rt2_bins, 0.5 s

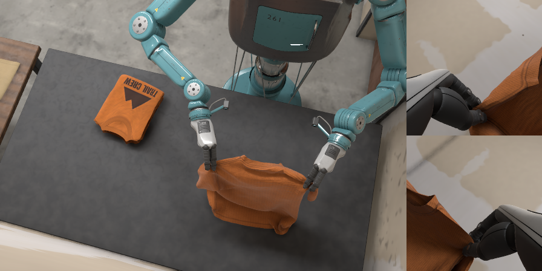R 614 -147 340, 70 23 -68, 64 22 73, 0, tips 16 40 126, 22 53 126, 4 48 125. L 615 143 341, 70 -23 -67, -64 21 -74, 0, tips 16 -36 125, 22 -49 125, 4 -47 124. Base. Camera 901 -85 1528, -30 -8 -95, -21 98 -2

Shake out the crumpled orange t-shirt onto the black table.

0 94 128 97 125 139 132 254 128 128 128 128 128 128 128 128 128 94 128 98 130 138 121 255 128 128 128 128 128 128 128 128 128 128 128 128
